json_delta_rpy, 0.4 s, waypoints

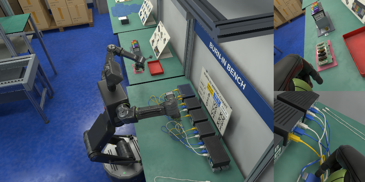R 462 -251 98, 21 -6 -98, -28 -96 -1, 7, tips 16 30 125, 16 59 126, 7 45 63, -10 43 56, -22 42 51. L 428 405 171, 17 0 -99, 1 -100 0, 9, tips 15 -30 124, 15 -64 125, 6 -43 74, -10 -41 66, -21 -39 60. Base. Camera -149 -1140 1498, 21 68 -70, 92 -38 -8

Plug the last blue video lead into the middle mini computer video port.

{"right": {"position": {"x": 18.4, "y": -4.5, "z": -19.6}, "rotation": {"roll": 0.0, "pitch": -0.2, "yaw": 0.1}, "grip": 0.00, "thumb": {"thumb_x": 2.0, "thumb_y": 22.0, "thumb_z": -7.0}, "index": {"index_x": 4.0, "index_y": -21.0, "index_z": -8.0}, "middle": {"middle_x": 0.0, "middle_y": 0.1, "middle_z": 0.0}, "ring": {"ring_x": -0.1, "ring_y": 0.3, "ring_z": -0.2}, "little": {"little_x": 0.4, "little_y": 0.0, "little_z": 0.0}}, "left": {"position": {"x": -0.1, "y": 0.1, "z": 0.0}, "thumb": {"thumb_x": -0.2, "thumb_y": 0.2, "thumb_z": 0.1}, "index": {"index_x": -0.3, "index_y": 0.2, "index_z": 0.0}, "middle": {"middle_x": -0.1, "middle_y": 0.0, "middle_z": 0.2}, "little": {"little_x": 0.3, "little_y": 0.0, "little_z": 0.1}}}
